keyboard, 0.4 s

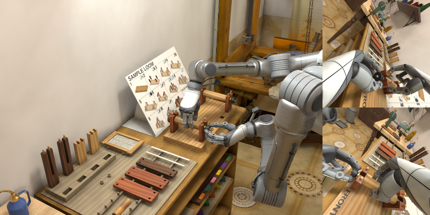R 111 832 1279, 6 100 7, -52 9 -85, 26, tips 15 26 134, 26 69 135, 6 69 135, -11 46 60. L 183 838 1242, -85 0 52, 49 -33 81, 24, tips 15 -30 134, 27 -71 136, 6 -70 135, -11 -47 60. Base. Camera 1678, -1 51 86, 100 2 0

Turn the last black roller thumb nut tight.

R> x15 L> s1 i37 l22 z13 thumb -1 7 0 index -1 -9 -1 middle 0 -6 0 ring 0 3 6
